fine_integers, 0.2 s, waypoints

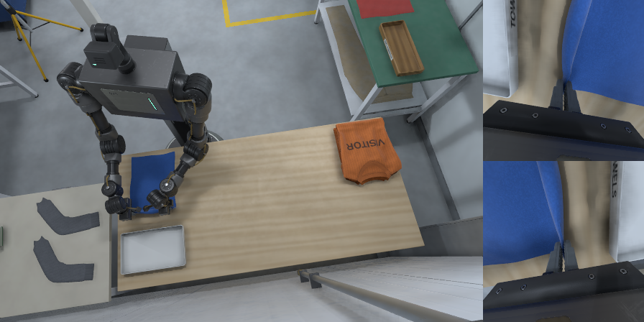R 527 -129 48, 2 0 -100, 96 27 2, 6. L 473 65 48, 2 1 -100, -96 -27 -2, 4. Base. Camera 666 567 1590, -31 -9 -95, -14 99 -5
52653,-12899,4835,18892,24897,252,596,47284,6498,4807,-24913,18826,-241,447,0,0,0

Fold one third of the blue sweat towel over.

50829,-13451,6121,18660,24586,963,702,45499,5997,6116,-24572,18570,-746,0,2,0,0
